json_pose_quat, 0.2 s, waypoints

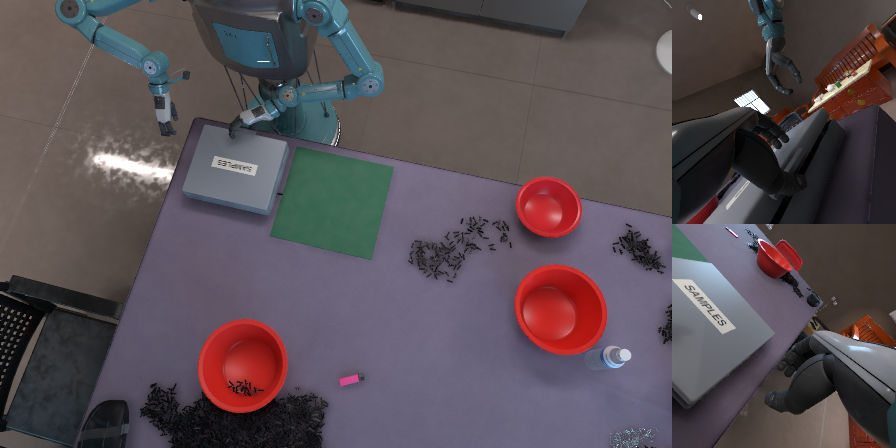R 413 -200 167, 1 0 -100, 99 14 1, 36, tips 15 21 125, 21 72 125, 4 73 125. L 348 -1 76, 42 -44 -80, -55 58 -60, 54, tips 16 -12 124, 21 -81 125, 4 -81 125. Base. Camera 1116 637 1800, -29 -12 -95, -25 97 -5
{"right": {"position": [0.413, -0.200, 0.167], "rotation": [0.001, 0.655, 0.756, 0.002], "gripper": 0.036, "thumb": [0.015, 0.021, 0.125], "index": [0.021, 0.072, 0.125], "middle": [0.004, 0.073, 0.125]}, "left": {"position": [0.348, -0.001, 0.076], "rotation": [0.120, -0.351, 0.881, -0.295], "gripper": 0.054, "thumb": [0.016, -0.012, 0.124], "index": [0.021, -0.081, 0.125], "middle": [0.004, -0.081, 0.125]}, "base": [0.000, 0.000, 0.000]}

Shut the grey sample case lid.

{"right": {"middle": [0.004, 0.072, 0.125]}, "left": {"position": [0.348, -0.001, 0.070], "rotation": [0.121, -0.346, 0.881, -0.299], "thumb": [0.015, -0.012, 0.124]}}
